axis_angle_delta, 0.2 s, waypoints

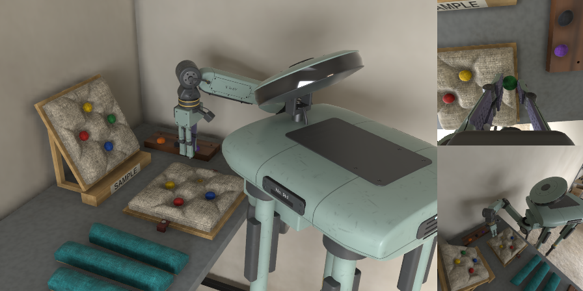R 573 42 108, 2 -1 -100, 43 -90 1, 28. Base. Camera -578 744 816, 72 -51 -46, -58 -82 0

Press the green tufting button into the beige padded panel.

position: -5.0 0.9 -0.4; rotation: 0.02 0.26 0.97 4.2; gripper: 2.0
base: 0.0 0.0 0.0
